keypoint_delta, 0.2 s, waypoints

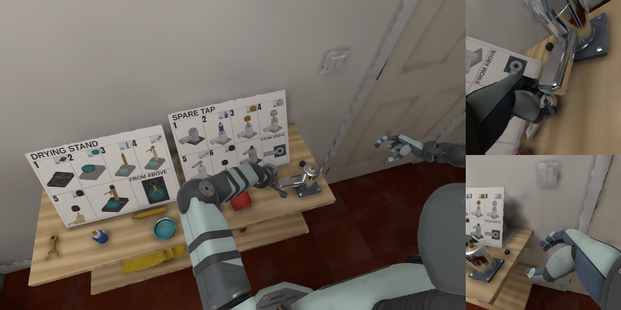R 486 740 504, -76 64 -8, -11 -1 99, 50, tips 13 8 104, 20 71 105, 5 71 105, -8 34 55. L 119 893 480, 0 100 -1, -42 -1 -91, 24, tips 13 -22 104, 21 -58 105, 4 -58 105, -8 -36 47. Base. Camera 909, -2 83 56, 100 3 0

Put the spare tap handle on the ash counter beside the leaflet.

R500500499499500505500501496t500500500i500500500m500500500r500500500 L500507499506499513493499487t502476491i498514496m500512495r500500500 B500500500
